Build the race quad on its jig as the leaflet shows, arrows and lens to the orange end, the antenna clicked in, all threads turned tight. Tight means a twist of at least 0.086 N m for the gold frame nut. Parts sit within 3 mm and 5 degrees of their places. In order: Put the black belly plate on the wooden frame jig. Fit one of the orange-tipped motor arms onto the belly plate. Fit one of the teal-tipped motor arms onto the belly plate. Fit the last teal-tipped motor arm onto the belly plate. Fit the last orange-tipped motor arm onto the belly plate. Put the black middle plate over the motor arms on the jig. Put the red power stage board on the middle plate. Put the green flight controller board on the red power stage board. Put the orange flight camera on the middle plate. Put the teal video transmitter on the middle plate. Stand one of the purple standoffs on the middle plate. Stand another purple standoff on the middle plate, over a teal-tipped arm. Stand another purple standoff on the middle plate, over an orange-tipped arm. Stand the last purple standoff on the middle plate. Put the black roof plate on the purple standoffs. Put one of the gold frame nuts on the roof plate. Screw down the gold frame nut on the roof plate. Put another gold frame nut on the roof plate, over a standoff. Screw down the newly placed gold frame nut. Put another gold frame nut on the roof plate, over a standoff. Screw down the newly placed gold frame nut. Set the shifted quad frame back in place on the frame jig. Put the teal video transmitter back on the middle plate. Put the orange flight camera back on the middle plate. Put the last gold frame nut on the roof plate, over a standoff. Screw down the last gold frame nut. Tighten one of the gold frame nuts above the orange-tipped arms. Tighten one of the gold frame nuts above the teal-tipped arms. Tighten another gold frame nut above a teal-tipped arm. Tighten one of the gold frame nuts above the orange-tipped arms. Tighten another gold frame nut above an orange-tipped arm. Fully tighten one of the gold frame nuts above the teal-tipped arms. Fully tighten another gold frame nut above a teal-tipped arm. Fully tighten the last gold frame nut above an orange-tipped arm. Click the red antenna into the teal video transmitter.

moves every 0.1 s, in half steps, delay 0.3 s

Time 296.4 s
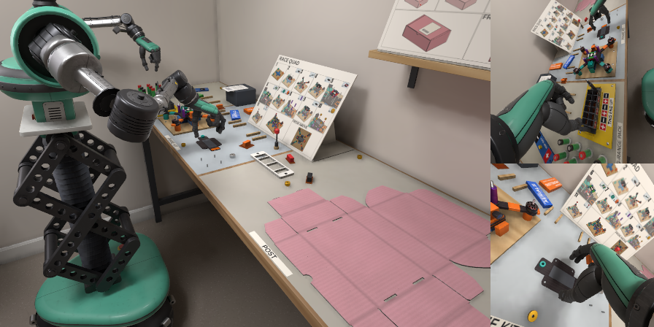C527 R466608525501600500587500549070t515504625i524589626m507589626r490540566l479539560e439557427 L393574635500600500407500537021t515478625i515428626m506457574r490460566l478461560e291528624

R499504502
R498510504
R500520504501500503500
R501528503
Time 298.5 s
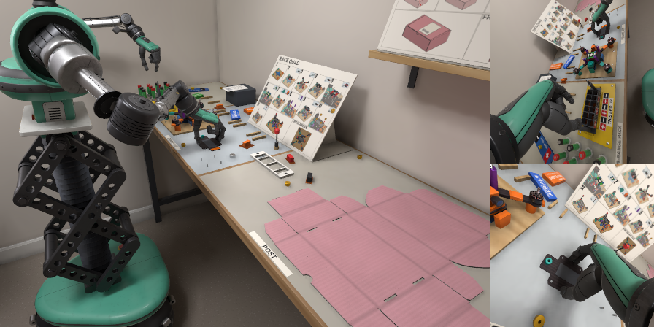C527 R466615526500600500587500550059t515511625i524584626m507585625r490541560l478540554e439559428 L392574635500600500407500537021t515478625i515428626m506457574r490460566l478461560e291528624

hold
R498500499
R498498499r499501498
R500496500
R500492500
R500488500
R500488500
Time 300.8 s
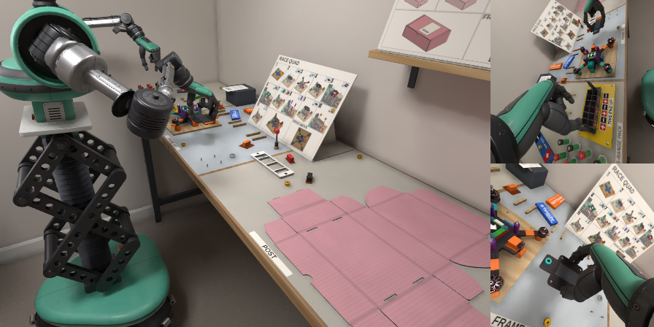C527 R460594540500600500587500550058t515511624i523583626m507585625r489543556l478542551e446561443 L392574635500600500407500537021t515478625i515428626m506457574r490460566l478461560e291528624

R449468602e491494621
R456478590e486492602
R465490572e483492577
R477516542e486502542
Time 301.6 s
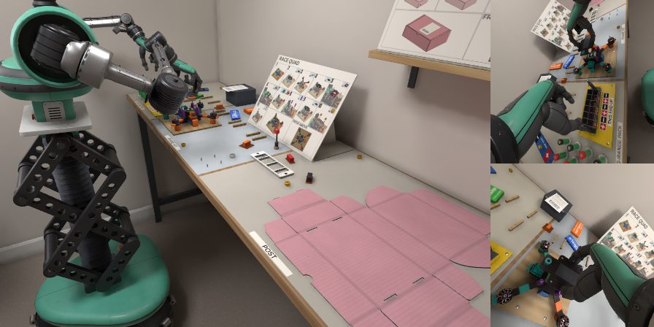C527 R440585579500600500587500549058t515511624i523583626m507585625r489543556l478542551e445562488 L392574635500600500407500537021t515478625i515428626m506457574r490460566l478461560e291528624

R500504500500502500500
hold
hold
hold
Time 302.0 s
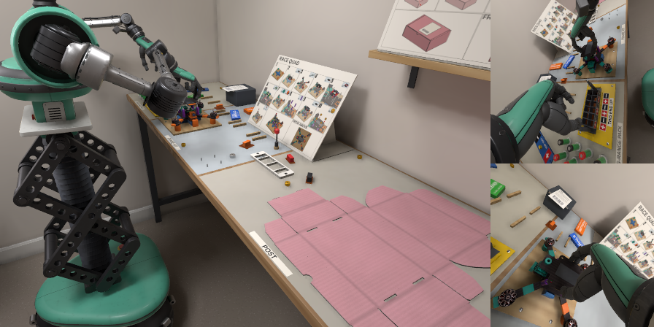C527 R440592579500600501587500549058t515511624i523583626m507585625r489543556l478542551e444564487 L393574635500600500407500537021t515478625i515428626m506457574r490460566l478461560e291528624

hold
R500504500
R503510499
R503514499
R500514500
R500512500
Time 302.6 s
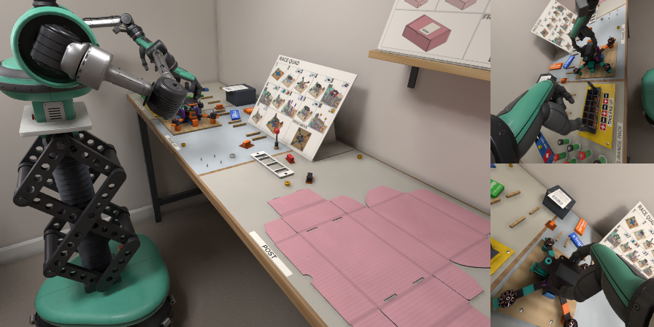C527 R440592579500600501587500549058t515511624i523583626m507585625r489543556l478542551e444565487 L392574635500600500407500537021t515478625i515428626m506457574r490460566l478461560e291528624

R500510500
hold
hold
R501500498
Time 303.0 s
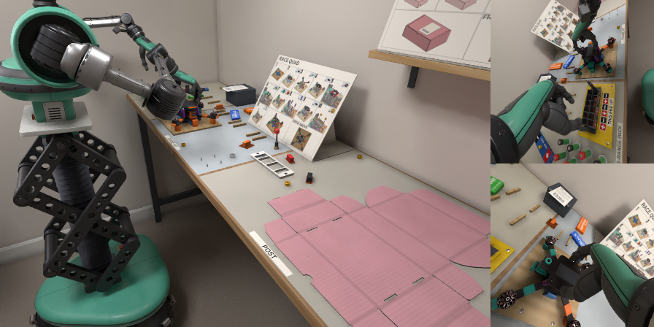C527 R440595579500600501587500549058t515511624i523583626m507585625r489543556l478542551e443566487 L392574635500600500407500537021t515478625i515428626m506457574r490460566l478461560e291528624

hold
R500500500
R500504500502500501500
R500508500
R500506500
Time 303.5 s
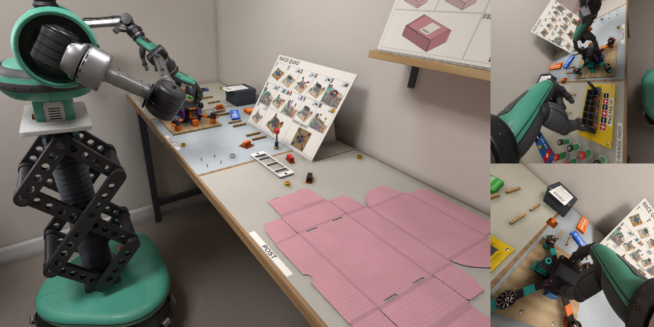C527 R440596579500600501587500549058t515511624i523583626m507585625r489543556l478542551e443566486 L392574635500600500407500537021t515478625i515428626m506457574r490460566l478461560e291528624

hold
hold
hold
R500502500t500508500i500498500m499494499r500500501
Rt500502500i500502500m499498500l500500501
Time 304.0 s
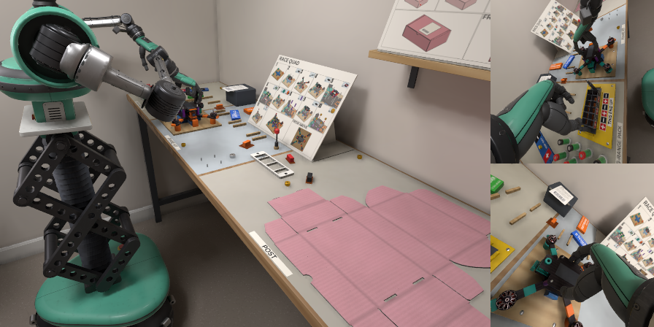C527 R440597580499600502587500549058t515511624i523583626m507585625r489543556l478542551e443567486 L392574635500600500407500537021t515478625i515428626m506457574r490460566l478461560e291528624

Rt500496500i501505500m500503500r500498505l500499504
Rt500493500i501507500m500504500r500497509l501498505
R500502500500500500500t500493500m500505500l500499505
Rt500494500i500504499r500500502l500500503
Ri500501500m500501500r500500502l500500502
hold
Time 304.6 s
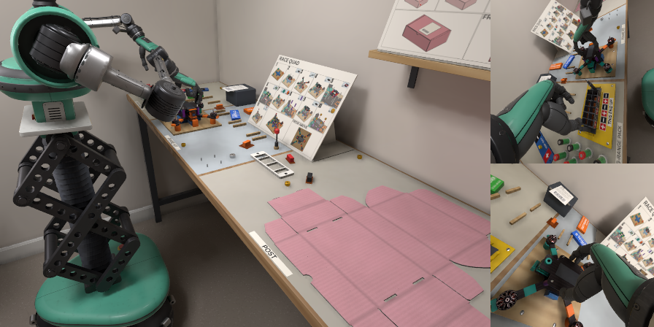C527 R440597580499600502587500549066t515507624i524588626m506588625r490540563l478540556e443567486 L392574635500600500407500537021t515478625i515428625m506457574r490460566l478461560e291528624

Rt500501500i500499500
Rl501499501
R500492500
R500482500
R502466492500498500500
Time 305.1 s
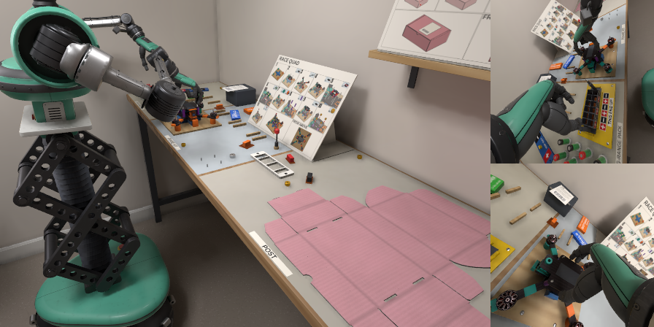C527 R440597580499600502587500549072t515503624i524589625m506590625r490540566l478540559e443567486 L392574635500600500407500537021t515478625i515428625m506457574r490460566l478461560e291528624

R505448482500496500500
R516446454500490500500e525478459
R531462419500480500500e531480410
R542476391500474500500
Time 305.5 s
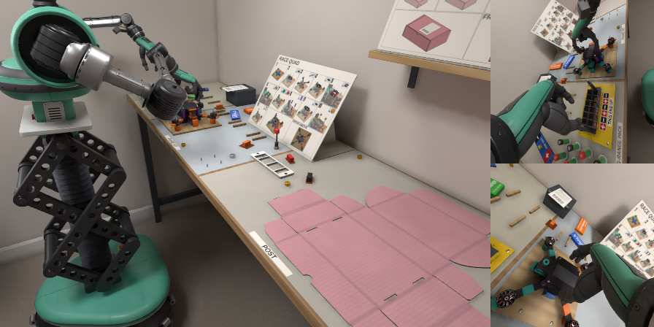C527 R441592579499600502587500550071t515504624i524589625m506590625r490540566l479539559e444566486 L392574635500600500407500537021t515478625i515428625m506457574r490460566l478461560e291528624

R544482378500472500500
R543484375500470500500
R544484378497470501500
R544484378497472501500e469438344
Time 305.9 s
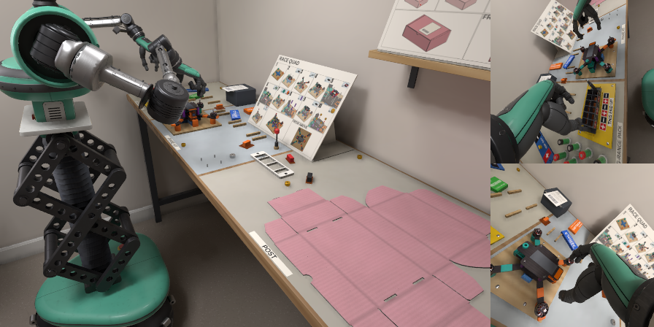C527 R448584561500600502579499562071t515504624i524589625m506590625r490540566l479539559e449562469 L393574635500600500407500537021t515478625i515428625m506457574r490460566l478461560e291528624

R544482378500472500500
R545482376500472500500
R545484376499470502500
R545484376499470502500
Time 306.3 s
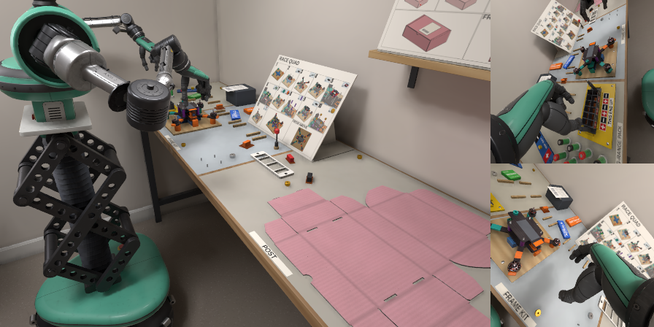C527 R457581534500600501563499577071t515504624i524589625m506590625r490540566l479539559e446554435 L392574635500600500407500537021t515478625i515428625m506457574r490460566l478461560e291528624

R546482377500472500500
R545482379498474499500
R545482381498474499500e431428467
R541484392500474500500
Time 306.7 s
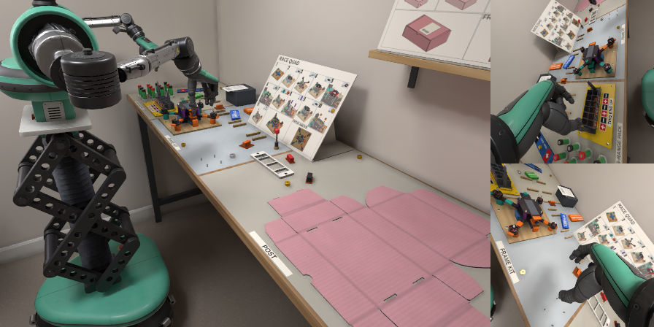C527 R466578508499600501545500590071t515504624i524589625m506590625r490540566l479539559e430532408 L392574635500600500407500537021t515478625i515428625m506457574r490460566l478461560e291528624

R533486411500478500500
R522492435500484500500
R514496458500488500500
R508498477
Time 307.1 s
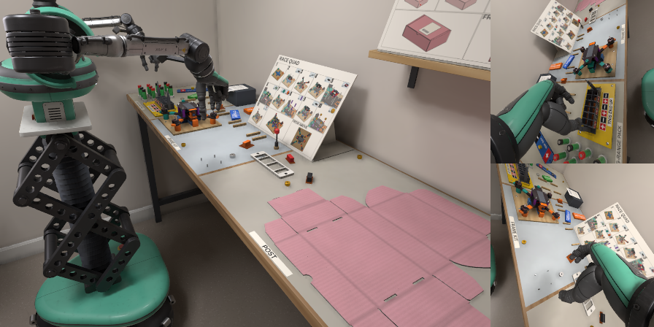C527 R475574484500600500527499596071t515504624i524589625m506590625r490540566l479539559e415515400 L392574635500600500407500537021t515478625i515428625m506457574r490460566l478461560e291528624

R502498492
hold
hold
hold
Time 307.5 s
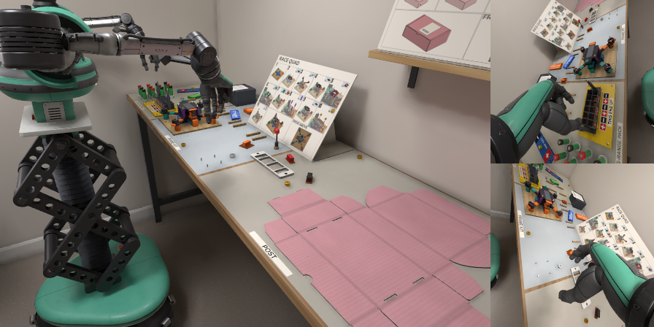C527 R478574476500600501521499598071t515504624i524589625m506590625r490540566l479539559e412514399 L392574635500600500407500537021t515478625i515428625m506457574r490460566l478461560e291528624

B501498500
B505490500
B512480500
B518470500
B523461500
